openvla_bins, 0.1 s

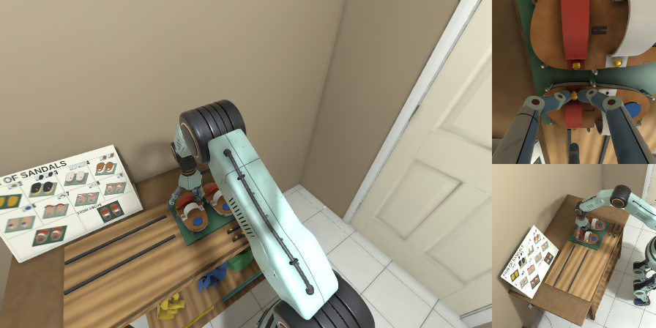R -223 140 864, -3 76 65, 7 65 -75, 71, tips 0 -14 147, 13 7 147, -88 51 135. Base. Camera 737, 0 -76 -65

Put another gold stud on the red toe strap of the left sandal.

128 129 129 128 128 128 122 128 128 128 128 128 128 128 128 128 128 128 128
